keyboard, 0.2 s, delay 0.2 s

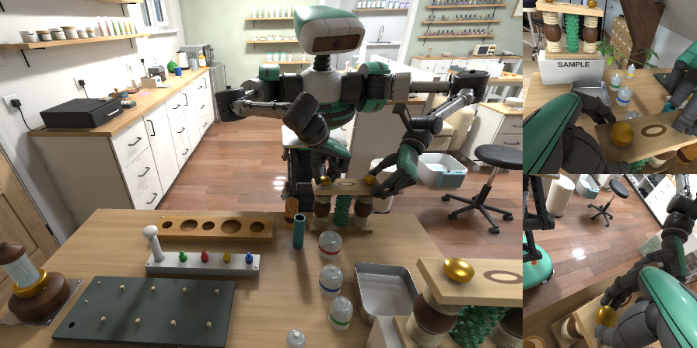R 161 357 575, -1 100 -1, 88 1 47, 25, tips 15 25 125, 24 65 126, 6 67 126, -10 40 66, -21 39 59. L 289 378 567, -70 71 3, 5 0 100, 52, tips 16 -12 125, 24 -80 125, 6 -79 125, -10 -43 56, -22 -42 51. Base. Camera 530, -1 51 86, 100 2 0

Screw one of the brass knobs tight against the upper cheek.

R> x18 thumb 2 20 -5 index -1 -5 -3 middle 0 -9 -3 ring 0 0 -2 little 0 0 -2 L> x15
